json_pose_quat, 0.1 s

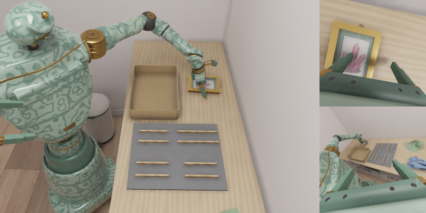R 389 -181 475, 12 85 -51, 97 -22 -14, 110. L 371 691 34, 26 20 -94, 64 -77 1, 110. Base. Camera 994 -254 1028, -50 48 -72, 70 72 0
{"right": {"position": [0.389, -0.181, 0.475], "rotation": [0.353, -0.699, -0.514, -0.349], "gripper": 0.110}, "left": {"position": [0.371, 0.691, 0.034], "rotation": [0.051, -0.927, -0.336, -0.159], "gripper": 0.110}, "base": [0.000, 0.000, 0.000]}

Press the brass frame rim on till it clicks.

{"left": {"position": [0.368, 0.694, 0.047]}}
